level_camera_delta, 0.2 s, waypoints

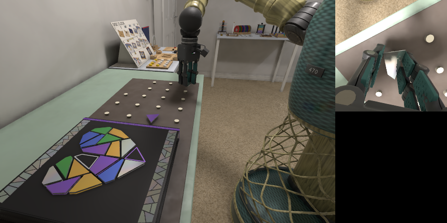R 85 264 737, 0 100 0, -82 0 -58, 34. Camera 1110, 0 50 87, 100 0 0

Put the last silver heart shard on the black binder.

R497497495500500500496
